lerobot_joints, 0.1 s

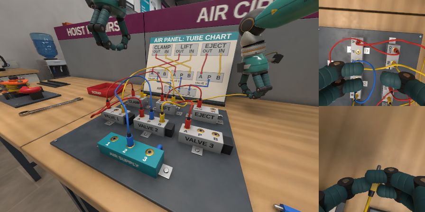R joints 99 52 -100 61 -80 85 29, 570 -343 917, -12 -25 -96, -99 4 11, 0, tips 0 -9 130, 12 0 128, -12 13 131. L joints 108 42 -77 65 -82 100 23, 568 137 1070, 0 9 -100, 92 -39 -3, 20, tips 0 19 129, 12 -18 130, -12 -18 131. Torso joints 474. Base. Head 0 26. Camera 200 0 1058, 90 0 -43, 0 -100 0
{"right_j1.pos": 98.8, "right_j2.pos": 52.4, "right_j3.pos": -100.0, "right_j4.pos": 61.0, "right_j5.pos": -80.4, "right_j6.pos": 85.2, "right_j7.pos": 28.6, "right_grip.pos": 0, "right_thumb_x.pos": 0.0, "right_thumb_y.pos": -9.0, "right_thumb_z.pos": 129.6, "right_index_x.pos": 11.5, "right_index_y.pos": 0.2, "right_index_z.pos": 127.7, "right_middle_x.pos": -11.5, "right_middle_y.pos": 12.6, "right_middle_z.pos": 131.1, "left_j1.pos": 108.2, "left_j2.pos": 41.9, "left_j3.pos": -77.2, "left_j4.pos": 64.6, "left_j5.pos": -81.7, "left_j6.pos": 99.6, "left_j7.pos": 23.1, "left_grip.pos": 16, "left_thumb_x.pos": 0.0, "left_thumb_y.pos": 18.7, "left_thumb_z.pos": 129.3, "left_index_x.pos": 11.5, "left_index_y.pos": -17.9, "left_index_z.pos": 130.2, "left_middle_x.pos": -11.5, "left_middle_y.pos": -18.1, "left_middle_z.pos": 130.6, "t1.pos": 474.4, "forward.pos": 0.0, "left.pos": 0.0, "turn_left.pos": 0.0, "pan.pos": 0.1, "tilt.pos": 25.8}

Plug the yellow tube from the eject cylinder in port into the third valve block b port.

{"right_j1.pos": 98.6, "right_j2.pos": 52.5, "right_j3.pos": -100.0, "right_j4.pos": 60.6, "right_j5.pos": -80.4, "right_j6.pos": 85.0, "right_j7.pos": 28.0, "right_grip.pos": 0, "right_thumb_x.pos": 0.0, "right_thumb_y.pos": -2.5, "right_thumb_z.pos": 125.5, "right_index_x.pos": 11.5, "right_index_y.pos": -0.8, "right_index_z.pos": 126.6, "right_middle_x.pos": -11.5, "right_middle_y.pos": 1.6, "right_middle_z.pos": 124.7, "left_j1.pos": 108.4, "left_j2.pos": 41.3, "left_j3.pos": -77.3, "left_j4.pos": 64.1, "left_j5.pos": -81.7, "left_j6.pos": 99.8, "left_j7.pos": 23.1, "left_grip.pos": 15, "left_thumb_x.pos": 0.0, "left_thumb_y.pos": 19.1, "left_thumb_z.pos": 129.4, "left_index_x.pos": 11.5, "left_index_y.pos": -17.6, "left_index_z.pos": 130.2, "left_middle_x.pos": -11.5, "left_middle_y.pos": -18.2, "left_middle_z.pos": 130.5, "t1.pos": 474.4, "forward.pos": 0.9, "left.pos": -6.4, "turn_left.pos": -1.4, "pan.pos": 0.0, "tilt.pos": 25.8}
